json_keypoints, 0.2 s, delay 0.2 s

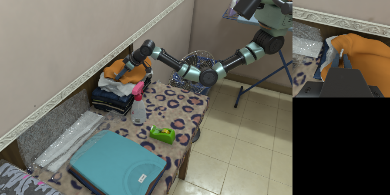R 679 -271 173, 51 -40 -77, -61 -79 1, 14. Camera 884 782 876, -25 -74 -62, -95 32 0
{"arm": {"points": [618.4, -223.7, 265.3, 689.4, -257.7, 173.2, 668.7, -284.5, 173.4]}}

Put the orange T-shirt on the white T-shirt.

{"arm": {"points": [631.6, -211.7, 254.0, 709.9, -229.9, 161.6, 684.7, -272.4, 161.8]}}
